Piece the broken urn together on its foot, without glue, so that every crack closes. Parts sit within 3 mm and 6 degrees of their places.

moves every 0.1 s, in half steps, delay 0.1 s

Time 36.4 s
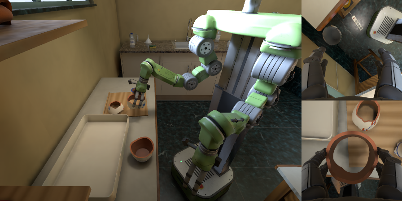C536 R480645451468595497489499599113t520435647i518565647m482564647r482435647e568618470 L551642324500600501567500575126t518574647i518426647m482426647r482574647e607607369

R523486378498464498500
R521486379500462500500
R521488379500460500500
R521490379498458500500t498530502i501453499m501453499r501548499
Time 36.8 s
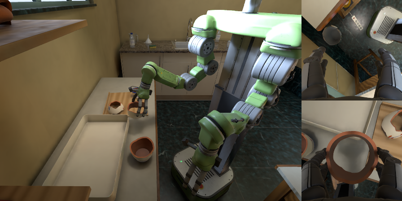C536 R484643425470595489464499593113t520435647i518565647m482564647r482435647e565616465 L551642324500600501567500575126t518574647i518426647m482426647r482574647e607607369

R521490379498460498500i501453499m501453499r501548499
R521492379498462498500i501453499m501453499r501548499
R521496377498466500500i501453499m501453499r501548499
R521500377498468500500i501453499m501453499r501548499
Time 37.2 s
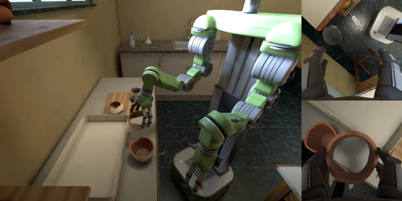C536 R489642399475595482440499580113t519435648i518565647m482565647r482435647e558614455 L551642324500600501567500575126t518574647i518426647m482426647r482574647e607607369

R522508385498474500500i501453499m501453499r501548499
R518516399498480500500i501453499m501453499r501548499
R512526431i501453499m501453499r501548499
R506528466i501453499m501453499r501548499
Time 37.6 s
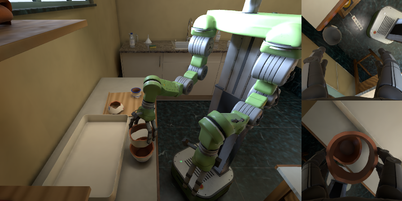C536 R493644374479595478426499567113t519435648i518565647m482565647r482435647e553611443 L551643324500600501567500575126t518574647i518426647m482426647r482574647e607607370

R503522490i501453499m501453499r501548499
R500510500i501452499m501453499r501548499
R500502504i501452499m501453499r501548499
R500500504i501453499m501453499r501548499
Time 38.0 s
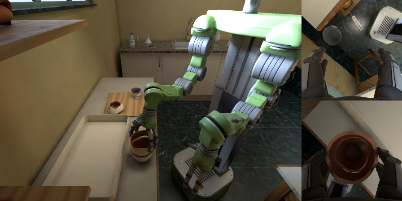C536 R494649369479595477425500566113t519435648i518565647m482565647r482435647e553613441 L551643324500600501567500575126t518574647i518426647m482426647r482574647e607607370

Rt499531502i501453499m501453499r501548499
Ri501452499m501453499r501548499
Ri501452499m501453499r501548499
Ri501452499m501453499r501548499
R500496504i501452499m501453499r501548499
R500494504i501452499m501453499r501548499
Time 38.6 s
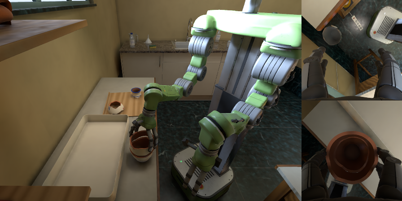C536 R494649370479595477425500566113t519435648i518565647m482565647r482435647e553613441 L551643324500600501567500575126t518574647i518426647m482426647r482574647e607607369

Ri502452499m501453499r501548499
Ri502452499m502453499r502548499
Ri502452499m502453499r502548499
Ri502452499m502453499r502548499
R502504502i502452499m502453499r502548499
R502514502i502452499m502453499r502548499
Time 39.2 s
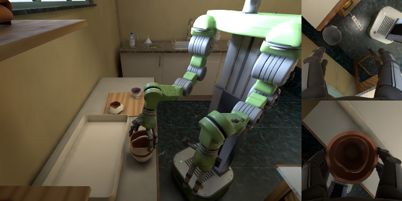C536 R493649370479595477425500566113t519435648i518565647m482565647r482435647e553613441 L551643324500600501567500575126t518574647i518426647m482426647r482574647e607607369

R500518502i502452499m502453499r502548499
R500514502i502452499m502453500r502548499
R500510502i502452499m502453500r502548499
R502506502i502452499m502453499r502548499
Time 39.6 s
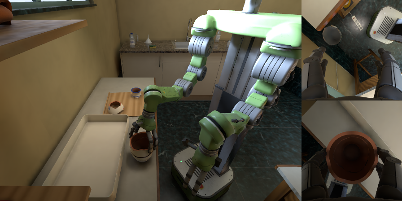C536 R493652370479595477425500566113t519435648i518565647m482565647r482435647e553614441 L551643324500600501567500575126t518574647i518426647m482426647r482574647e607607369

R502502502i502452499m502453499r502548499
Ri502452499m502453499r502548499
Ri502452499m502453499r502548499
Ri502452499m502453499r502548499
Ri502452499m502453499r502548499
R502500502t499515502i501476503m501476503r501524503
Rt500499500i500500501m500500501r500500501
Ri500501500m500501500r500499500
Rt500498500i500501500m500501500r500499500
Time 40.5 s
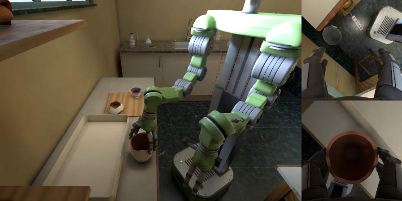C536 R493653370479595477425500566117t519434647i518567647m482567647r482433647e554615442 L551643324500600501567500575126t518574647i518426647m482426647r482574647e607607369

Rt500498500i500501500m500501500r500499500
Rt500498500i500501500m500502500r500498500
Rt500492499i500508499m500508499r500491499
Rt499492498i500509497m500508498r500491498
Ri500506498
Ri500502499
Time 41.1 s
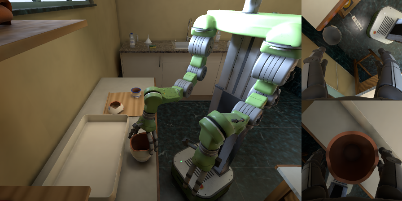C536 R493653370479595477425500566126t519425646i518576645m482575646r482425646e554615442 L551643324500600501567500575126t518574647i518426647m482426647r482574647e607607369

hold
Rm500501500
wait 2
R507472510
R511444519
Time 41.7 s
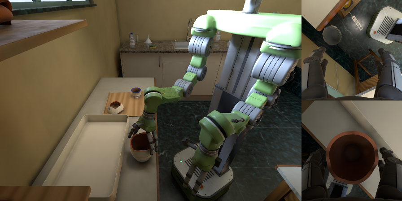C536 R493653370479595477425500566126t518423645i518577645m482577645r482423645e554615442 L551643324500600501567500575126t518574647i518426647m482426647r482574647e607607369

R504422540500504498500
R492420565504508496500t500504501i500499501m500497501r500502501
R465444588508512494500t500510502i500493502m500492502r500508502
R444478603514518491500t500513502i500489502m500489502r500511502
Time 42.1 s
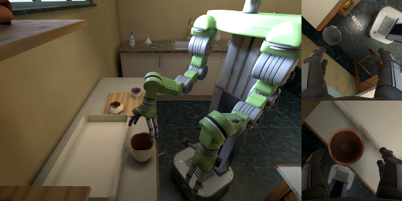C536 R493638380480596478427500569126t518426646i518576645m482576645r482424645e554610444 L551643324500600501567500575126t518574647i518426647m482426647r482574647e607607369

R432498610516524491500t500511501i500489501m500489501r500511501
R430502608518526491500t500508500i500488500m500488500r500512500
R432506608518528491500t500506500i500489500m500489500r500511500
R432508610520530493500i500489500m500489500r500511500
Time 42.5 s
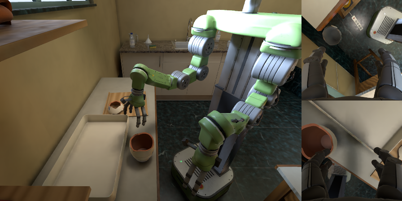C536 R479637402484598491439497580105t518440647i518561647m482561647r482439647e548605449 L551643324500600501567500575126t518574647i518426647m482426647r482574647e607607369

R434510610522530493500t500504500i500489500m500489500r500511500
R434512608522530495500t500505500i500489500m500489500r500511500
R434514606522530497500t500507500i500489500m500489500r500511500
R434516606522532499500t500508500i500489500m500489500r500512500
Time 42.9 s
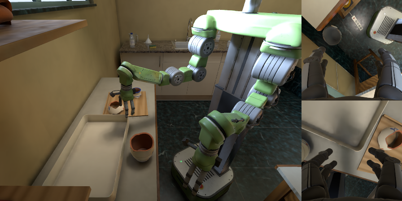C536 R465640425489599508458488590086t518446647i518548647m482548647r482452647e539600452 L551642324500600501567500575126t518574647i518426647m482426647r482574647e607607369

R434516606522530499500t500509500i500488500m500488500r500512500
R434516606522528501500t500509500i500488500m500488500r500512500
R432516606520526503500t500509500i500488500m500488500r500512500
R434518606518524505500t500508500i500488500m500488500r500512500
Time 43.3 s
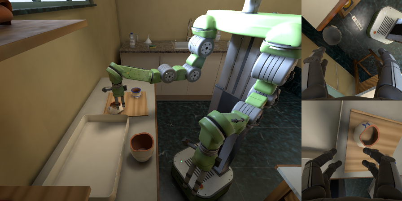C536 R451644448495597525477474594061t518457647i518534647m482534647r482466647e528597455 L551643324500600501567500575126t518574647i518426647m482426647r482574647e607607370

R440522602516520505500t500511500i500489500m500489500r500511500
R447530593514516503500t500512500i500494500m500494500r500506500
R464530566510510503500t500513500i500496500m500496500r500504500
R480528539506506504500t500504499i500494499m500494499r500506499
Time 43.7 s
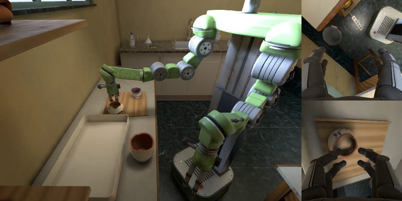C536 R439649468498593536491464593037t518470647i518523647m482523647r482478647e517596460 L551642324500600501567500575126t518574647i518426647m482426647r482574647e607607370

R493520518t500511496i500483494m500483494r500517494
R500510508t500502499i500499499m500499499r500501499
Rt500508499i500493498m500493498r500506498
Rt500500502i500508503m500509503r500491503
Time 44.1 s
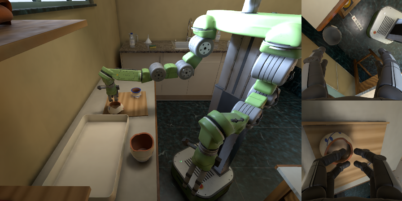C536 R437653472498593538493462592020t518479645i518514644m482514644r482486644e515597461 L551642324500600501567500575126t518574647i518426647m482426647r482574647e607607370

Rt500500501i500506502
hold
hold
R502498500
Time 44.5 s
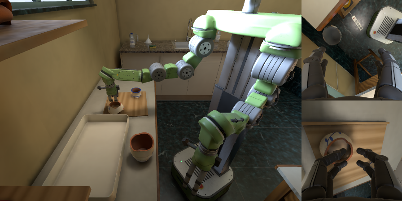C536 R437653472497593538493462592025t518479646i518520646m482521647r482480647e515597461 L551642324500600501567500575126t518574647i518426647m482426647r482574647e607607370

R502506502
R500522508
R501538516
R501548520
R501548520
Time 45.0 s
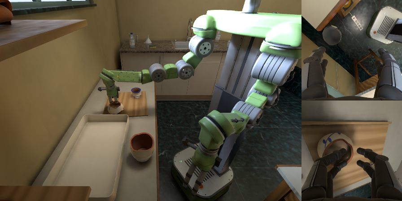C536 R437658474497593538493462592025t518479647i518521646m482521647r482479647e515599462 L551642324500600501567500575126t518574647i518426647m482426647r482574647e607607370

R501540516500498502500
R501528514t500505500i500496500m500495500r500505500
R503520510
R502512506t500505500i500495500m500495500r500505500
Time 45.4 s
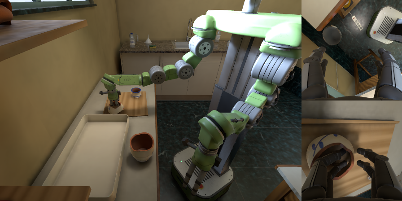C536 R436667477497592538492462592024t518480647i518520646m482520647r482480647e515603464 L551642324500600501567500575126t518574647i518426647m482426647r482574647e607607370

Rt500505500i500495500m500495500r500505500
Rt500505500i500495500m500495500r500505500
Rt500505500i500495500m500495500r500505500
Rt500505500i500495500m500495500r500505500
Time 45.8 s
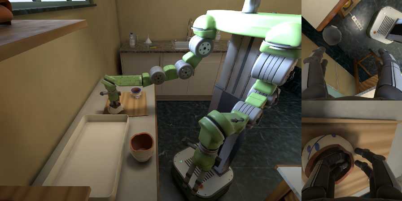C536 R436668478497592538492462592011t518487647i518514646m482514647r482486647e515604464 L551642324500600501567500575126t518574647i518426647m482426647r482574647e607607370

Rt500499500i500495500m500495500r500505500
Rt500501500i500499500m500498500r500501500
Rt500511495i500486493m500485493r500515493
Rt500522489i500473484m500472483r500528483
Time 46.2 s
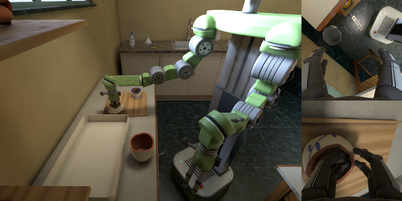C536 R436668478497592538492462592006t518488647i518511647m482511648r482489648e515604464 L551642324500600501567500575126t518574647i518426647m482426647r482574647e607607370

Rt500527484i500465476m500463475r500537475
Ri500466477
Ri500466478m500465477r500535477
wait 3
R504496498
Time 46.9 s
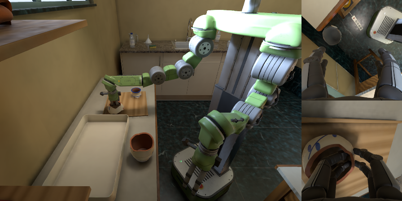C536 R436668478497592538492462592002t518491646i518509645m482509646r482491646e515604464 L551642324500600501567500575126t518574647i518426647m482426647r482574647e607607370

hold
hold
hold
R502492500e496488500 L502494500e498498498
R502480500e496476500 L502482500e498486498
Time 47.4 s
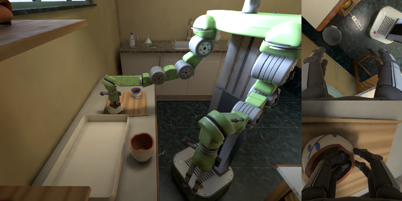C536 R436668478497592538492462592002t518491646i518509645m482509646r482491646e515604464 L551642324500600501567500575126t518574647i518426647m482426647r482574647e607607370

R502462500e496466500 L502464500e498468498
R504448500e498460500 L504452502e498456498
R504448500498500500500e498454500 L504452502e498454498
R504450500e496452500 L504454500e498456498
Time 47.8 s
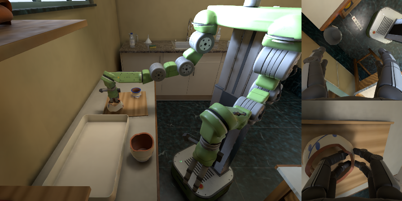C536 R436660478497592538492462592002t518491646i518509645m482509646r482491646e515598464 L551635324500600501566500575126t518574647i518426647m482426647r482574647e607601369

R504452500e496452498 L502456500e498456498
R502456500e496454498 L502460500e498460498
R502468500e496460498 L502470500e500468500
Le500484498
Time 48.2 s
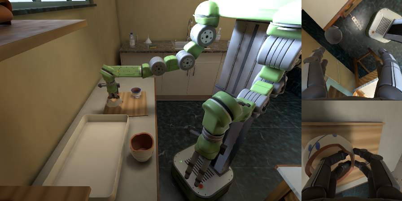C536 R436651478497593537492462592002t518491646i518509645m482509646r482491646e515589464 L551626324500600501567500575126t518574647i518426647m482426647r482574647e607592369

hold
hold
hold
hold
R504490498
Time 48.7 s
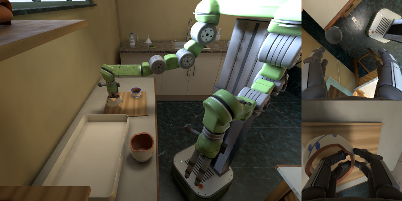C536 R436651478497593537492462592002t518491646i518509645m482509646r482491646e515586464 L551625324500600501567500575126t518574647i518426647m482426647r482574647e607590370

R506484496
R508482492
R509486487
R509490487
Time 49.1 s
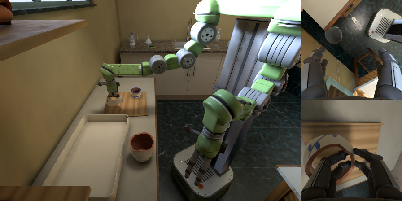C536 R437649477497593537492463592002t518491646i518509645m482509646r482491646e516586464 L551625324500600501567500575126t518574647i518426647m482426647r482574647e607590370

R508494492
hold
R504498498500500500500
R504498500
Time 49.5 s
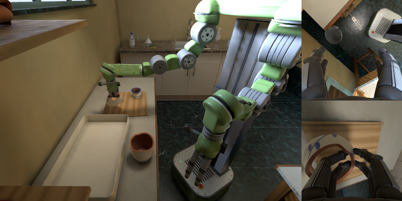C536 R438648475497593537492462592002t518491646i518509645m482509646r482491646e516586463 L551625324500600501567500575126t518574647i518426647m482426647r482574647e607590370

hold
hold
hold
R515492479500508500500
R527488454500518500500
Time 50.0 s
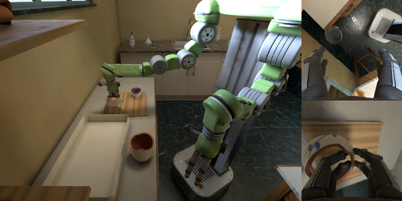C536 R438648475497593538492462592002t518491646i518509645m482509646r482491646e517586463 L551625324500600501567500575126t518574647i518426647m482426647r482574647e607590370

R540482428500532500500
R551480411498542500500
R555476403498550500500
R555478405500556500500
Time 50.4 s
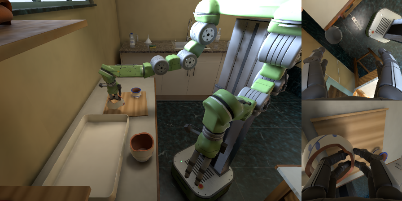C536 R445645462504593537512462592002t518491646i518509645m482509646r482491646e518585457 L551625324500600501567500575126t518574647i518426647m482426647r482574647e607590370

R553476407500562500500
R551478409498564500500
R551480411498564500500
R551478413498566500500
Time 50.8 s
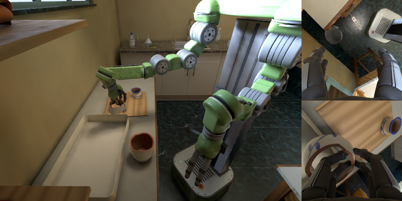C536 R456641442519593532549463579002t518491646i518509645m482509646r482491646e517580449 L551625324500600501567500575126t518574647i518426647m482426647r482574647e607590370

R551478413498568500500e499480474
R551480415498568500500t501525485i499467479m499465477r499535477e503480478
R549480417498568502500e509482481 Le498502498
R551482417498568502500
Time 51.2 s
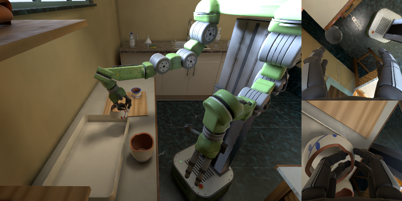C536 R467638423531593520580464548002t518491646i518509645m482509646r482491646e518577443 L551625324500600501567500575126t518574647i518426647m482426647r482574647e607589370

R551482417498566500500
R553484415498566500500
R551486415500564500500
R553488413500564500500
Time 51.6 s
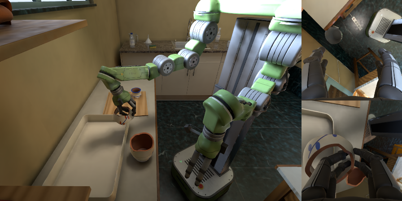C536 R477635404535594503593465505002t518491646i518509645m482509646r482491646e523579440 L551625324500600501567500575126t518574647i518426647m482426647r482574647e607590370

R555490409500562502500
R557492407498560502500
R559496407498556500500
R559500407500552500500
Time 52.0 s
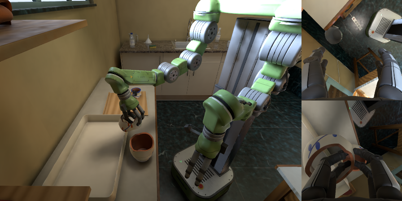C536 R488633385532594488587466464002t518491646i518509645m482509646r482491646e529589436 L551625324500600501567500575126t518574647i518426647m482426647r482574647e607590370

R555510411500542500500
R548520421498530500500
R531528448498516500500
R515528475
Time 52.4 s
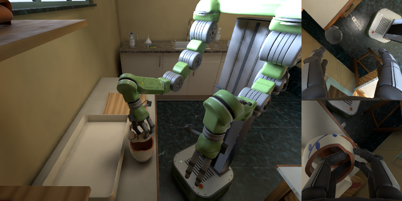C536 R499636365528594480572466440002t518491646i518509645m482509646r482491646e535598430 L551625324500600501567500575126t518574647i518426647m482426647r482574647e607590370

R504520494
R500510502
hold
R500498504500500502500
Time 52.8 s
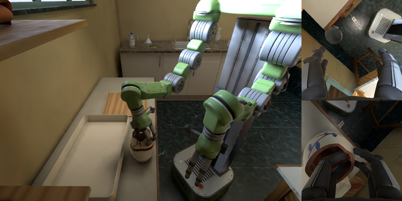C536 R501640362527594478570465438002t518491646i518509645m482509646r482491646e537599429 L551625324500600501567500575126t518574647i518426647m482426647r482574647e607590370

L502498502
hold
hold
hold
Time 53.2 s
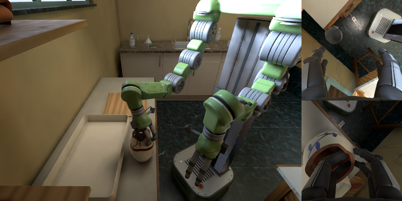C536 R501641362527594478571466438002t518491646i518509645m482509646r482491646e537600429 L551625324500600501567500575126t518574647i518426647m482426647r482574647e607590370

R500498504
R500500506
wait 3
R502504502
R502512500500500502500
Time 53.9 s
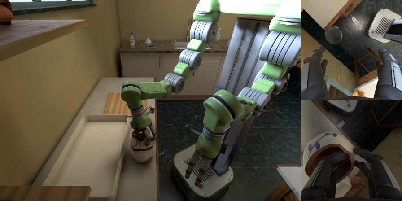C536 R501641362527594478571466438002t518491646i518509645m482509646r482491646e537600429 L551625324500600501567500575126t518574647i518426647m482426647r482574647e607590370

R502514502
R502510502
R502506502
R502504502
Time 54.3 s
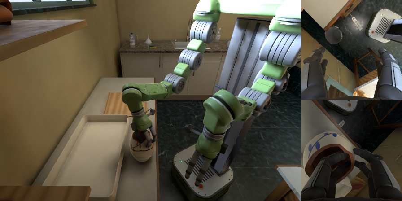C536 R501644362526594478571466438002t518491646i518509645m482509646r482491646e537601430 L551625324500600501567500575126t518574647i518426647m482426647r482574647e607590370

hold
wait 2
R500498502t500513493i500482491m500481490r500520490
Rt500501500i500499500m500499500r500501500
Rt500499500i500501500m500501500r500499500
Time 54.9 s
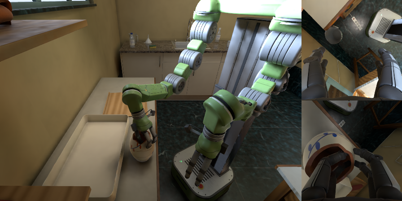C536 R501645362526594478571466438003t518490646i518509646m482510646r482491646e538601430 L551625324500600501567500575126t518574647i518426647m482426647r482574647e607590370

Rt500499500i500501500m500501500r500499500
Rt500499499i500501499m500501499r500499499
R502500502t500498499i500502499m500502499r500498499
Rt500491500i500509500m500509500r500490500
Rt500491500i500511500m500510500r500490500
Ri500507501m500507501
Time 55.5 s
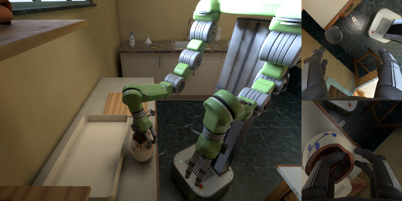C536 R501645362526594479571466438017t518483646i518516646m482516646r482484646e538601430 L551625324500600501567500575126t518574647i518426647m482426647r482574647e607590370

Rt500498500r500497500
hold
hold
R494474508
R487446517
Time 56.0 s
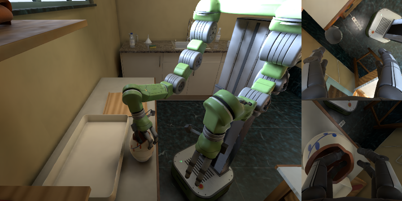C536 R501644362526594479571466438026t518479646i518521646m482521647r482479646e538601430 L551625324500600501567500575126t518574647i518426647m482426647r482574647e607590370

R478424537500494502500
R475422561498488506500t500496501i500503501m500503500r500497501
R479444585497478510500t500491501i500509501m500509500r500491501
R486476601497472514500t500486500i500514500m500514500r500486500
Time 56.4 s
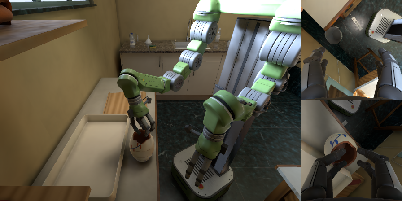C536 R496630371524595478575468443029t518477647i518522647m482523647r482477647e535598432 L551625323500600501567500575126t518574647i518426647m482426647r482574647e607590370

R490494615497464516500t500483500i500517500m500517500r500483500
R491500621497458518500t500482500i500519500m500518500r500482500
R489504623497452520500t500482500i500519500m500519500r500481500
R489508619499450522500t500484500i500517500m500517500r500483500
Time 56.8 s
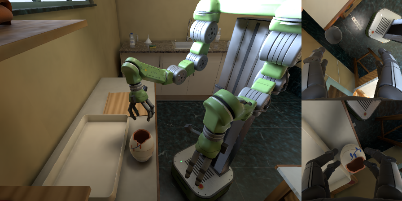C536 R493628394517597481591477466070t518456647i518542647m482542647r482458647e541595446 L551625324500600501567500575126t518574647i518426647m482426647r482574647e607590370

R489510619501446524500i500511499
R491512617501444524500
R491514617503444524500
R490516615505442524500
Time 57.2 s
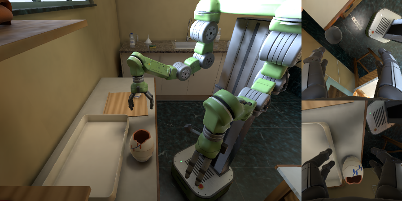C536 R490630418507599484600494503096t518444647i518556647m482556647r482444647e551595458 L551625324500600501567500575126t518574647i518426647m482426647r482574647e607590369

R490516615507442524500
R492518613507442524500
R492518613509442522500
R492518613511442521500e542500526
